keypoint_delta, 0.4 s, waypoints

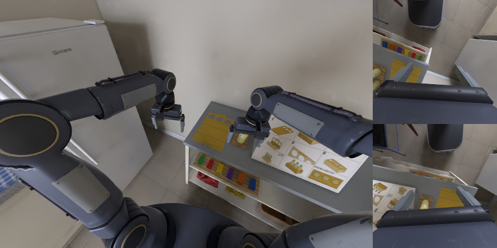R 245 439 322, 0 100 0, -98 0 18, 110. L -78 416 384, 0 100 0, -98 0 18, 110. Camera 703, 0 72 70, 100 0 0

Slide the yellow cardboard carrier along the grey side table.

R492514532473494544550504475 L485529508575511483494485495
